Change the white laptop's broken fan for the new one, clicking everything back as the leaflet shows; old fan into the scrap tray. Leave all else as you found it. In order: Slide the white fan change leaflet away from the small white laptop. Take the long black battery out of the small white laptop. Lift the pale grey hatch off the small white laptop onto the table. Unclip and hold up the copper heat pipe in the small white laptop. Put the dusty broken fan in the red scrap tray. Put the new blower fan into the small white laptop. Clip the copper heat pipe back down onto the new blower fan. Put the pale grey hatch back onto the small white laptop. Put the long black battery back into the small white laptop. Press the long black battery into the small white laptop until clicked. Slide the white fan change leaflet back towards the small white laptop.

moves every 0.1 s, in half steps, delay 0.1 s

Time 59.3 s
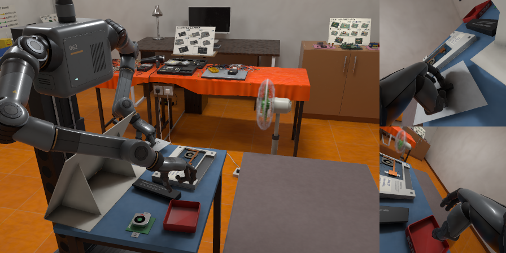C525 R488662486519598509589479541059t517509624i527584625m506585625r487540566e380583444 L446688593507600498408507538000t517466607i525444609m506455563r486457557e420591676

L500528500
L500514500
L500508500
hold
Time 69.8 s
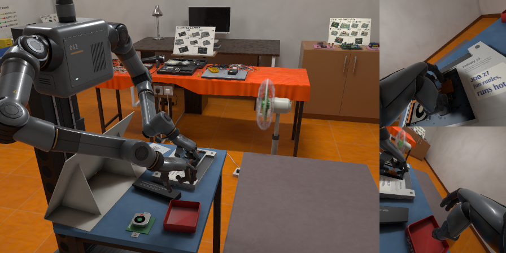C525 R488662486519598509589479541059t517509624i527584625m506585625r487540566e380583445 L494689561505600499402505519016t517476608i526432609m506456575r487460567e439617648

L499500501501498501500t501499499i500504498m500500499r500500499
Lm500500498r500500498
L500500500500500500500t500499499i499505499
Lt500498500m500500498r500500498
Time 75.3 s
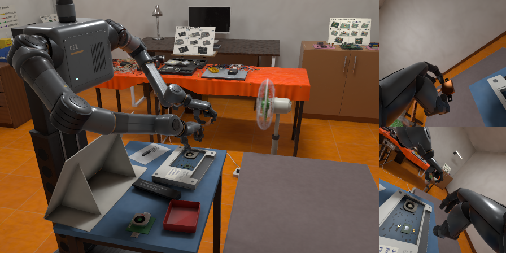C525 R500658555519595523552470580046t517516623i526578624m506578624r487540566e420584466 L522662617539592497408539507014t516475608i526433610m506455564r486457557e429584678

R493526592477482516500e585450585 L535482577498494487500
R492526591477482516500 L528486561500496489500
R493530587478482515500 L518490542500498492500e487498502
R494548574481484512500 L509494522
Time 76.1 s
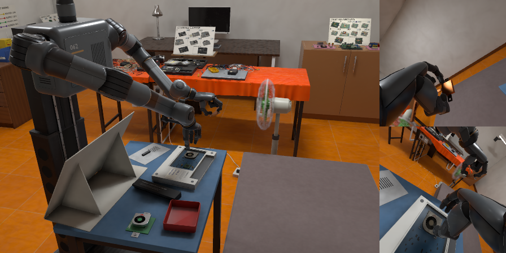C525 R497677582500600500538500593046t517516623i526578624m506578624r487540566e438581503 L529659632546589498412547504014t516475608i526433610m506455564r486457557e424582680

hold
R500500500500500500500
hold
hold
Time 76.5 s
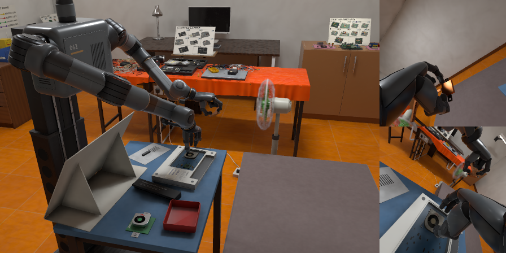C525 R497678582500600500537500593046t517516623i526578624m506578624r487540566e438583503 L529659632547588498412547504014t516475608i526433610m506455563r486457557e424582680

hold
hold
R501498499 L500498497
R501498499
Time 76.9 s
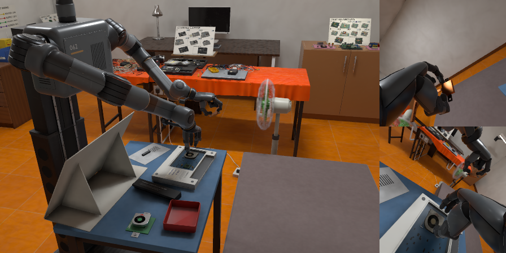C525 R497678582500600500537500593046t517516623i526578624m506578624r487540566e438583503 L529659631547588498412547504014t516475608i526433610m506455563r486457557e424582680

hold
hold
R500508500
R499518501e490522507
R499522501e488528508
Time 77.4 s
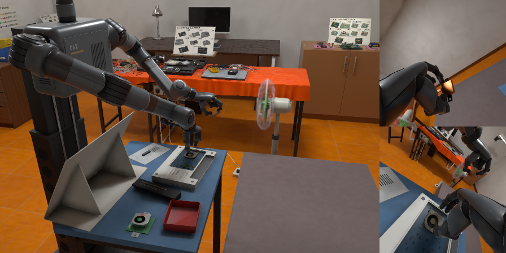C525 R497679582500600500537500593046t517516623i526578624m506578624r487540566e437585504 L529659631547588498412547504014t516475608i526433610m506455563r486457557e424582680

R497524500e488528510
R497522500e488526510
R499520499e488524510
R500516500e489520509
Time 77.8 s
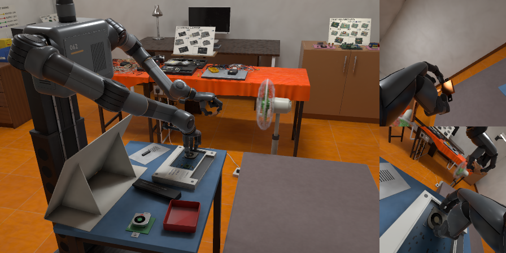C525 R497684582500600500537500593046t517516623i526578624m506578624r487540566e435589505 L529659631547588498412547504014t516475608i526433610m506455563r486457557e424582680

R500512500e492516506
hold
hold
Lt505478489
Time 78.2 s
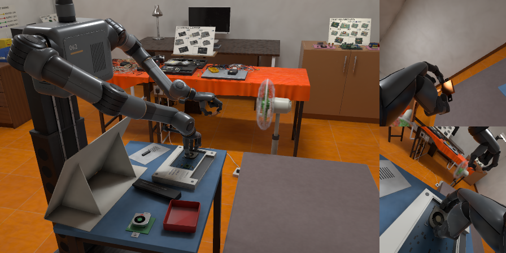C525 R497685582500600500537500593046t517515623i526578624m506578624r487540566e433592507 L529658631547588498412547504014t516475608i526433610m506455563r486457557e424582680

hold
Rt500504500
Rt500509500
R499502499t500513500e494510500
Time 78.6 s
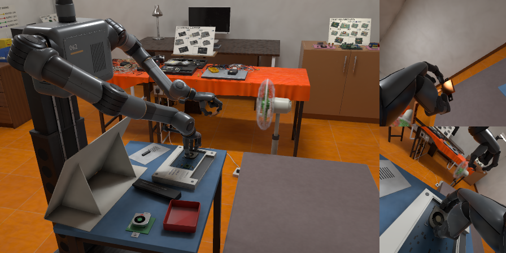C525 R497685582500600500537500593046t517515623i526578624m506578624r487540566e433592507 L529659631547588498412547504014t517475608i526433610m506455563r486457557e424582680

hold
R500504500t500512500
Rt501501499i500499500m500499500 L500500500
Rt501505499i500497500m500496500r500500498
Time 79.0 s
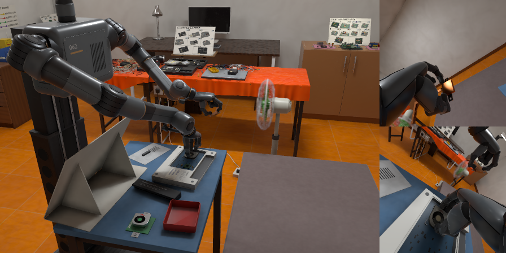C525 R497685582500600500538500593040t516522624i526578624m506579624r487540566e433593506 L529658631547588498412547504014t517475608i526433610m506455563r486457557e424582680

Rt501507498i500496500m500496499r500500497
hold
Rr500500497
Rr500500497
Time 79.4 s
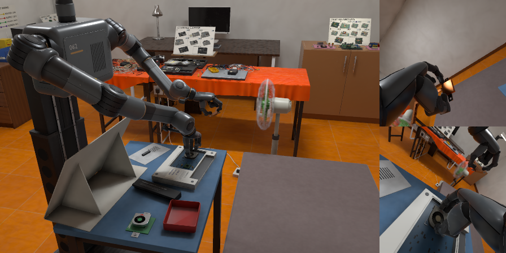C525 R497685582500600500537500593039t517521624i526576625m506577624r487540564e433593506 L529658631547588498412547504014t517475608i526433610m506455563r486457557e424582680

hold
Rr500500497
hold
R500500500
R500496500r500501498
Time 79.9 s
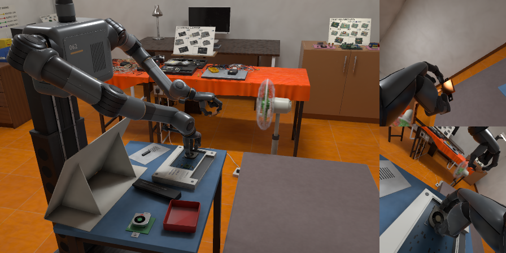C525 R497685582500600500538500593039t517521624i526576625m506577624r487541559e433593506 L529658631547588498412547504014t517475608i526433610m506455563r486457557e424582680

R499490501
R499484501r500501498
R499478501r500501498
R500476500r500501499
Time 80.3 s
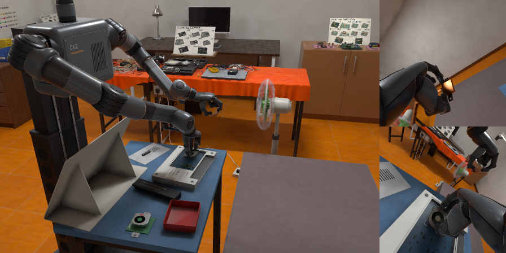C525 R497683582500600500537500593038t517522624i526574625m506578624r487542557e433592504 L529659631547588498412547504014t517475608i526433610m506455563r486457557e424582680

R501476501t501507499i500497500m500495500
R500480500m500496500
R499488499t499497501i500499500m500500501r500498510
Rt499499501i499495500m500496501
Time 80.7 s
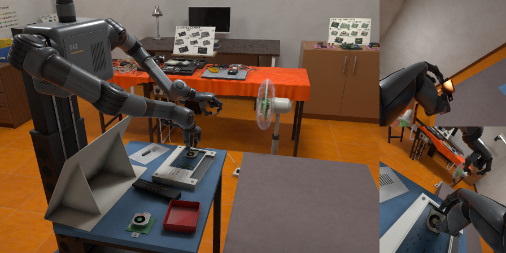C525 R497678582500600500537500593026t518530622i526572624m506572624r486542557e434590501 L529659631547588498412547504014t517475608i526433610m506455563r486457557e424582680

Rt499500501m500491501
Rm500493500
Rt500502500i500495500m500494500
Ri500496500
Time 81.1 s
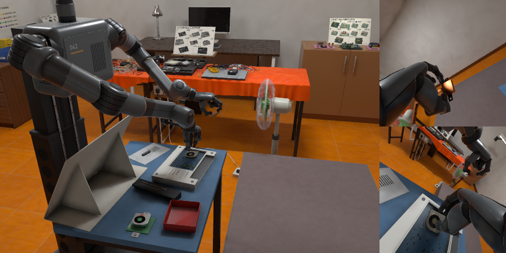C525 R497678582500600500538500593021t517529623i525568625m506566625r487540566e434590501 L529659631547588498412547504014t517475608i526433610m506455563r486457557e424582680

Ri500499500m500499500
Rt500504499i500499500m500497499r500500499
Rt500502499i500502499m500500499
Rt500493500i501507500m500507500r500499500
Rt500485501i501512501m500514501r500500501
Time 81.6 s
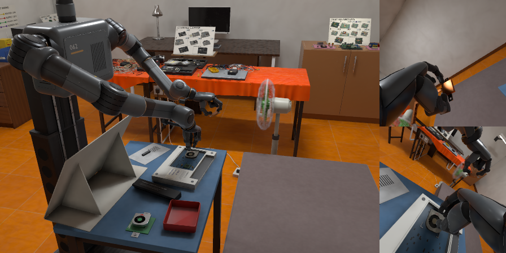C525 R497678582500600500538500593015t517532623i525565624m506562624r487540566e434590501 L529659631547588498412547504014t517475608i526433610m506455563r486457557e424582680

Rt500485501i501511501m500514501
hold
hold
Rt500498500
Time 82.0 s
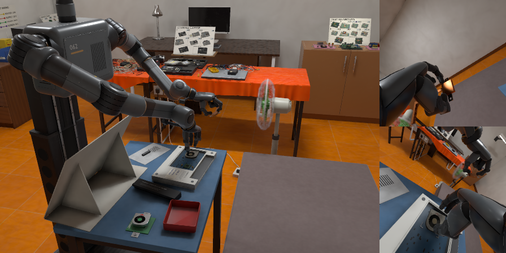C525 R497678582500600500538500593043t517518624i526577625m506577625r487540567e434590501 L529659631547588498412547504014t517475608i526433610m506455563r486457557e424582680

hold
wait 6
R501500501
R502500504
R502500504
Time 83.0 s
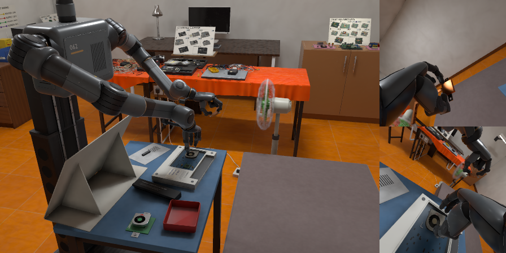C525 R497678582500600500538500593046t517516624i526578625m506578625r487540567e434590501 L529659631547588498412547504014t517475608i526433610m506455563r486457557e424582680

hold
hold
R501508499
R504518498
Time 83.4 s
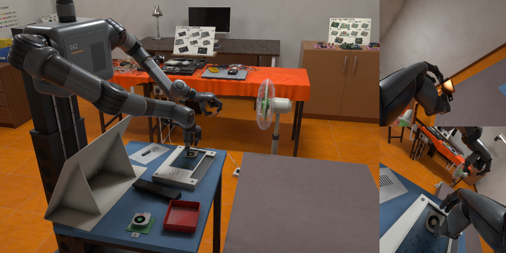C525 R497678583500600500537500593046t517516624i526578625m506578625r487540567e434590503 L529659631547588498412547504014t517475608i526433610m506455563r486457557e424582680

R503522500
R500524500
R500522500
R500520500
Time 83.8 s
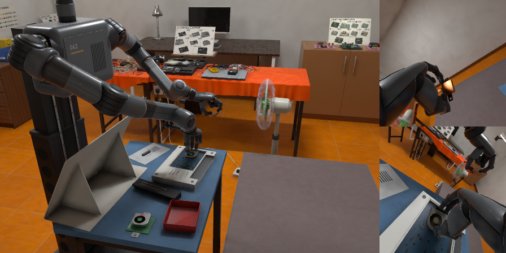C525 R498682583500600500537500593046t517516624i526578625m506578625r487540567e433592506 L529659631547589498412547504014t517475608i526433610m506455563r486457557e424582680

R499514501
R499512499
Rm500501500
hold
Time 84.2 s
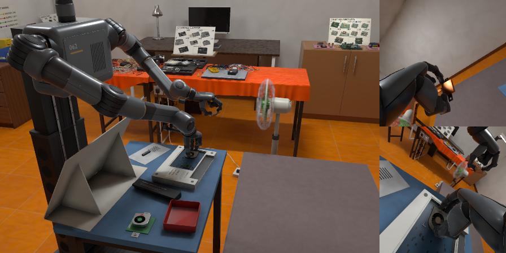C525 R498685583501600501537499593045t517515624i526577625m506577624r487540567e432594508 L528658631547588498412547504014t517475608i526433610m506455563r486457557e424582680

Ri500501500m500502501
Ri500502500
Rt500503500i500497500m500502501
R500506497t500509500i499491500m500501501
R500504497t500512500i499488500
Rt500512500i500500499
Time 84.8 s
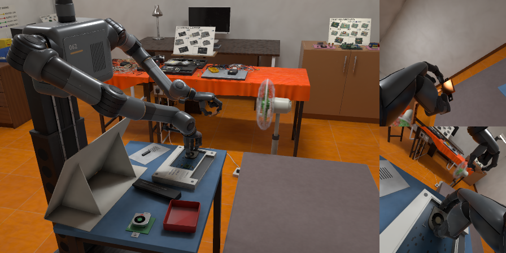C525 R498685583501600501537499593042t516517624i526574625m506577624r487540567e432594507 L528658631547588498412547504014t517475608i526433610m506455563r486457557e424582680

R500504497t501504499i500497499m500499500
Rt501508498i500495498m500497499r500500497
R500504500t501508498i499493499m500495499
Rr500500497
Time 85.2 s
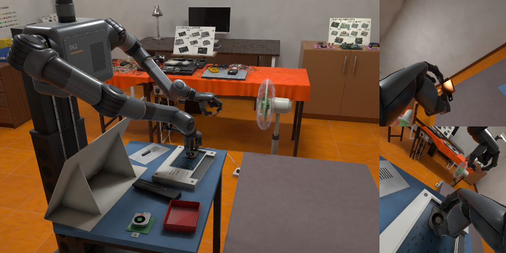C525 R498685583500600500537499593041t516517624i526574625m506577624r487540565e432594508 L529658631547588498412547504014t517475608i526433610m506455563r486457557e424582680

Rr500500497 Lt502478490
Ri500496500m500497500r500500497
hold
Rr500500497
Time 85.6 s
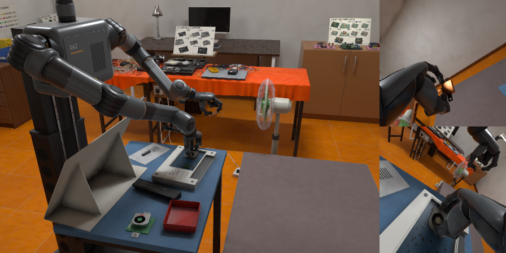C525 R498685583500600500537500593041t516517624i526573625m506576624r487540562e432594508 L529658631547588498412547504014t516475608i526433610m506455563r486457557e424582680

hold
hold
R500498497m500497499r500501498
R500494497
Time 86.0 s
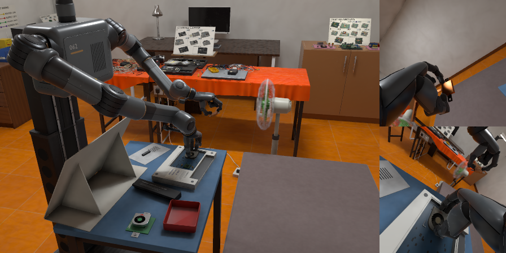C525 R498685583500600500538500593041t516517624i526573625m506576624r487541559e432594507 L529658631547588498412547504014t516475608i526433610m506455563r486457557e424582680

R501488499t501510499i500495499m500496499r500501498
R500484500
R500480500
R497478500r500501499
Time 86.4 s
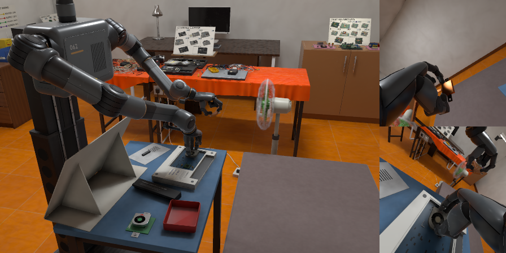C525 R498682583500600500538500593038t517519624i526571625m506576624r487542557e433593506 L529659631547589498412547504014t516475608i526433610m506455563r486457557e424582680

R499476499
R500478500e510482490 Lt504478489
R500486500e508486494
R500496500
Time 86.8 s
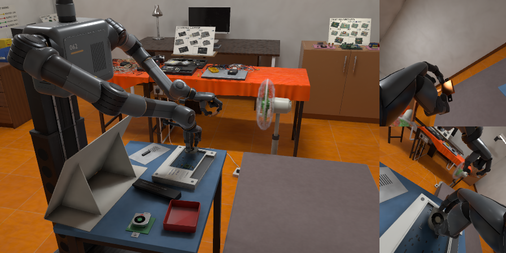C525 R498677583500600500538500593038t517519624i526571625m506576624r486543556e435589502 L529658631547588498412547504014t516475608i526433610m506455563r486457557e424582680

hold
hold
hold
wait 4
R500484500
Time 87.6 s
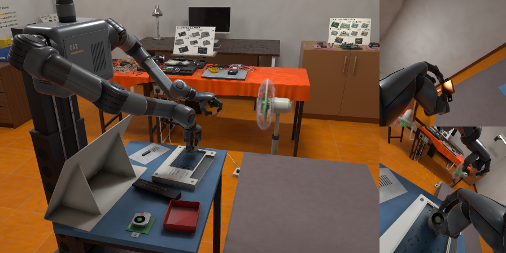C525 R498677583500600500538500593038t517519624i526571625m506576624r486543556e435589502 L529659631547588498412547504014t516475608i526433610m506455563r486457557e424582680

R498466496
R498462476500498500500
R495470452500496500500
R494482437500496500500
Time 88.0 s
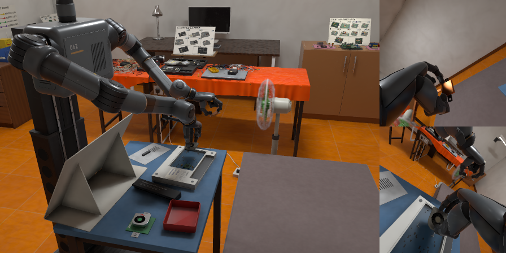C525 R497670578500600500536500593038t516519624i526571625m506576624r486543556e435585494 L529659632547588498412547504014t516475608i526433610m506455563r486457557e424582680

R493494428500496500500
R493498425500496500500
R492498427500496503500
R492498427500494503500e486484454
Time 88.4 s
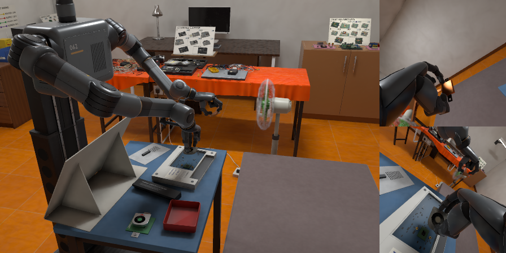C525 R496669562500600500533500594038t516519624i526571625m506576624r486543556e431584482 L529659631547588498412547504014t516475608i526433610m506455563r486457557e424582680

R493498425
R493498425500496500500 Lt505478489i498522488
R490500425500494500500
R493498425
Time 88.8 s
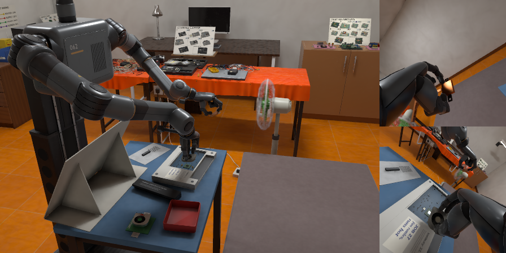C525 R494669547500600500530500595038t516519624i526571625m506576624r486543556e428582474 L529659631547588498412547504014t516475608i526433610m506455563r486457557e424582680

R493498425499496501500
R493498425499496501500
R492500427499494501500e478492471
R492500427e476492473
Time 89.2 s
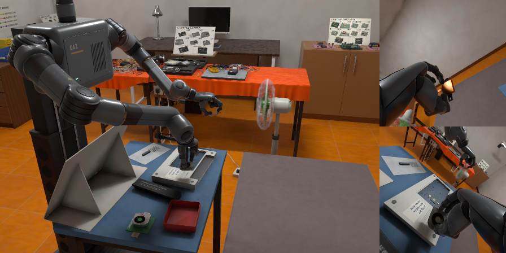C525 R492669529500600500526500596038t516519624i526571625m506576624r486543556e420581464 L529659631547588498412547504014t517474608i526433610m506455563r486457557e424582680

R493498425500496500500e475496474
R493498425501496501500e474498475
R493498425500496500500e479496478
R493498425500496500500
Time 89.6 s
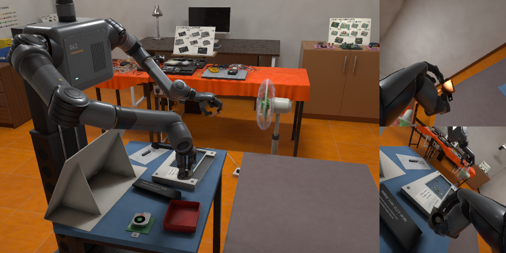C525 R491669513500600500523500597038t516519624i526571625m506576624r486543556e415580459 L529659631547588498412547504014t517474608i526433610m506455563r486457557e424582680

R493498425499494501500
R493498425
R493498425500496500500
R492498427500496500500
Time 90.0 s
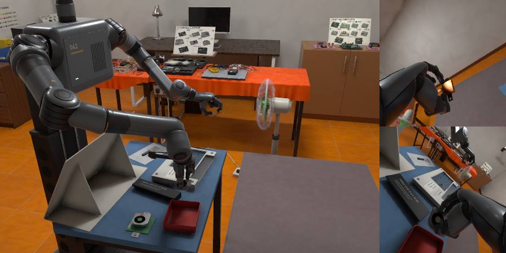C525 R489668498500600500521500598038t516519624i526571625m506576624r486543556e411580456 L529659631547588498412547504014t517474608i526433610m506455563r486457557e424582680

R492500427500496500500
R493510434500496500500e499500499
R495520444499496501500
R499526466
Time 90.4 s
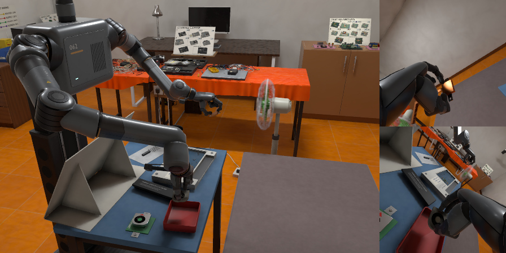C525 R488670483501600500517500598038t516519624i526571625m506576624r486543556e409580454 L529658631547588498412547504014t517474608i526433610m506455563r486457557e424582680

R500528489
R500518497500500500500
hold
hold
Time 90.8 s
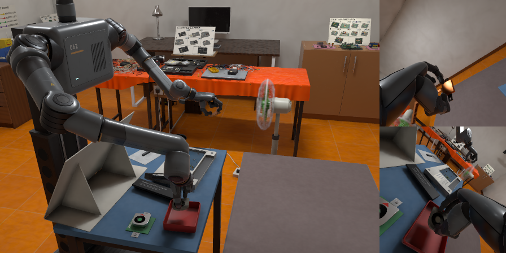C525 R488674480500600500516500599038t516519624i526571625m506576624r486543556e410583457 L529659631547588498412547504014t517474608i526433610m506455563r486457557e424582680

hold
R499508499
R499516499
R499518499
R499518499
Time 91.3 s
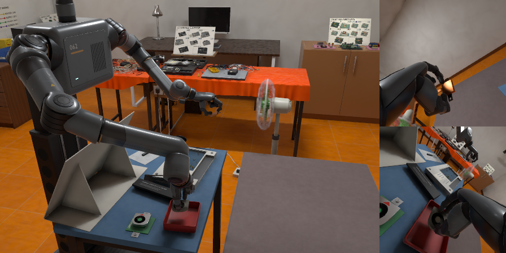C525 R487677480500600500517500599038t516519624i526571625m506576624r486543556e411585458 L529659631547588498412547504014t517474608i526433610m506455563r486457557e424582680

R499524499
R499530499
R500532500
R500530500
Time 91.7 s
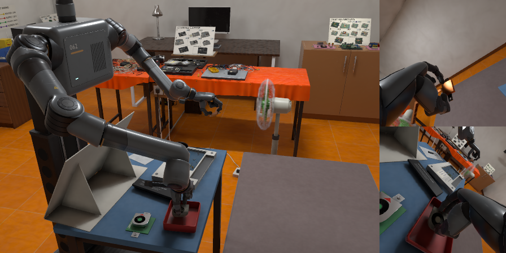C525 R487681479500600500517500599038t516519624i526571625m506576624r486543556e412587461 L529659631547588498412547504014t517474608i526433610m506455563r486457557e424582680

R501524501
R500516500499500499500
R499510499
R500508500
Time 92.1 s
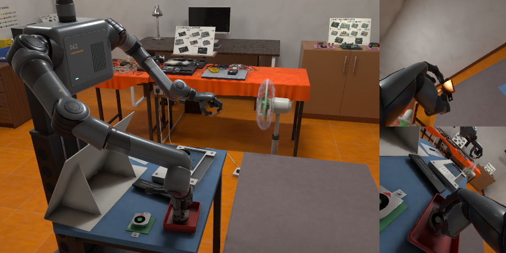C525 R488687479500600500517500599038t516519624i526571625m506576624r486543556e414590464 L529659631546589498412547504014t517474608i526433610m506455563r486457557e424582680

R500506500
hold
hold
R499502499t501508499i500498500r500500501
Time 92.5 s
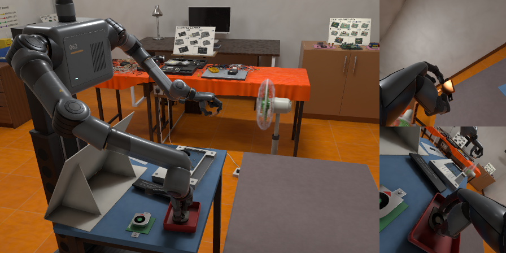C525 R488687480500600500516500599038t516519624i526571624m506576624r486543556e414591465 L529659631547588498412547504014t517474608i526433610m506455563r486457557e424582680

R499498499t501502499i500502500m500499500r500499505
Rt500497500i501507500m500503500r500497507
R500498500t500494500i501509500m500504500r500499506
R500496500m500504500r500500506
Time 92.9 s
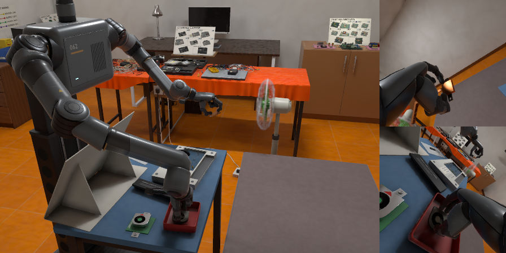C525 R487687479500600500517500599044t517517624i526576625m506578624r487540563e414591464 L529659631547588498412547504014t517474608i526433610m506455563r486457557e424582680

R500492500r500500504
R500478500e497482483
R497462500
R484444496507500498500
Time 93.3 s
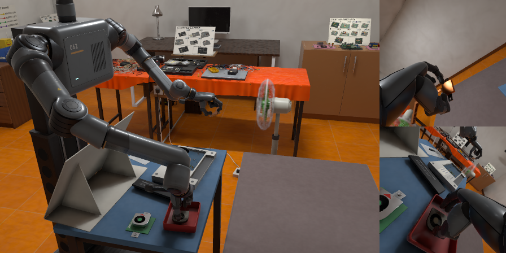C525 R487682479500600499517501599050t517514624i527580625m506580624r487540566e412587461 L529659631546589498412547504014t517474608i526433610m506455563r486457557e424582680

R466436493515500498500
R442456486521500498500
R422482482524500498500
R409502481e424492462
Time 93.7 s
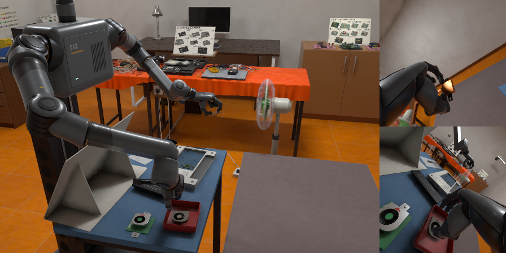C525 R478673478502599511517489598050t517514624i527580625m506580624r487540566e403584452 L529659631547588498412547504014t517474608i526433610m506455563r486457557e424582680

R409508483499500501500e428476463
R418512489485500502500e439470468
R432516494477498504500
R456522497482500505500
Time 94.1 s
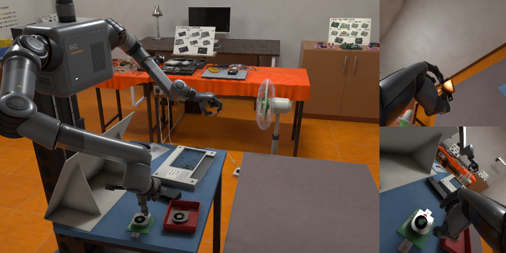C525 R458675474501600504516495599050t517514624i527580625m506580624r487540566e385578443 L529658631547588498412547504014t517474608i526433610m506455563r486457557e424582680

R477526498492500503500
R490520499
hold
hold
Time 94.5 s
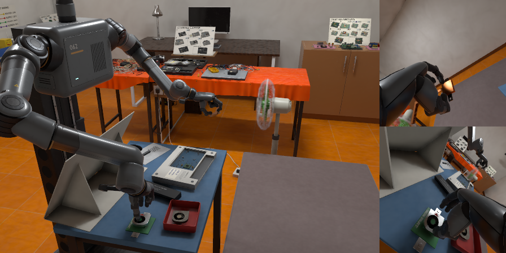C525 R455679474500600501516499599050t517514624i527580625m506580624r487540566e383579443 L529659631546589498412547504014t517474608i526433610m506455563r486457557e424582680

hold
R499508499497500500500t500498500i500502500m500502500
R497516497t500495500i500505500m500505500
R499522499
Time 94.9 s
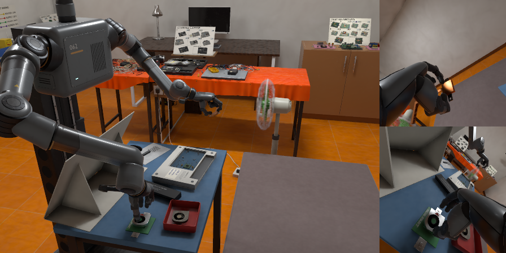C525 R454680474500600500516500599052t517513624i527581625m506581624r487540566e384579444 L529659631547588498412547504014t517474608i526433610m506455563r486457557e424582680

R499524499
R500522500
R500518500
R500514500
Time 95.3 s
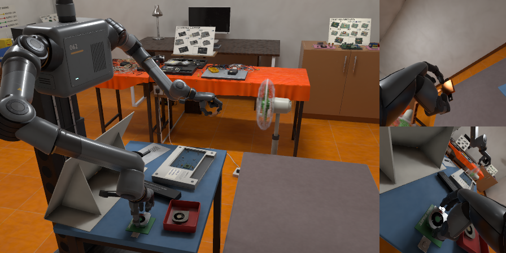C525 R454686474500600500516500599059t517509624i527585625m506585624r487540566e385583445 L529659631547588498412547504014t517474608i526433610m506455563r486457557e424582680

R500512500
hold
hold
Lt503479490i498522486
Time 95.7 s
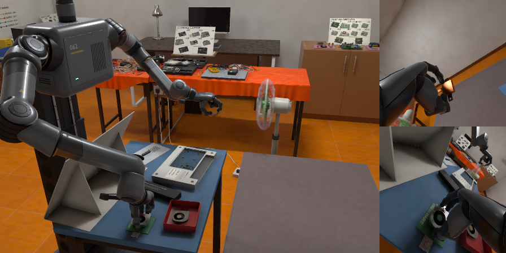C525 R454687474500600500516500599060t517509624i527585625m506585624r487540566e385584446 L529659631547588498412547504014t517475608i526433610m506455563r486457557e424582680

hold
Rt500503500i500497500m500497500
R500500500t500506500i500495500m500495500
Rm500495500
Rt500499500i500495500m500495500
Rt501507500i500497500m500497500
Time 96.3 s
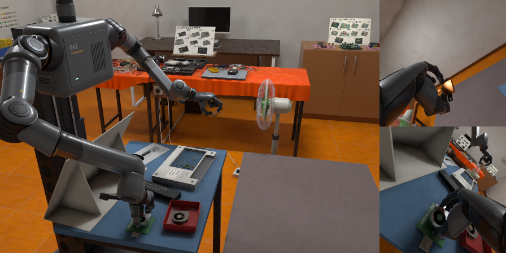C525 R454687474500600500516500599054t517512624i527582625m506582625r487540566e385584446 L529659631547588498412547504014t517475608i526433610m506455563r486457557e424582680

Rt502522497i499490499m500491498r500500498
Rt503537491i499485498m500486496r500500497
Rt503539490i499482497m500483495
Rt503539489i498480496m500480494r500500497
